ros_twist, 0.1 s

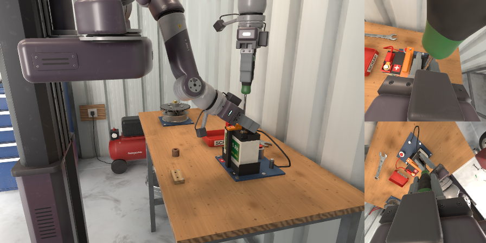R 398 -104 297, 0 0 -100, -61 -79 0, 30. L 422 -104 155, 84 0 -54, 0 -100 -1, 21. Base. Camera 63 -733 395, 23 92 -31, 97 -24 -1

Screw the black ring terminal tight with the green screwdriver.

right_twist: {linear: {x: 0.001, y: 0.000, z: 0.000}, angular: {x: 0.01, y: 0.03, z: -2.03}}
right_gripper: {position: 0.000}
left_twist: {linear: {x: 0.000, y: 0.000, z: 0.000}, angular: {x: 0.00, y: 0.00, z: 0.00}}
left_gripper: {position: 0.021}
cmd_vel: {linear: {x: 0.000, y: 0.000}, angular: {z: 0.00}}
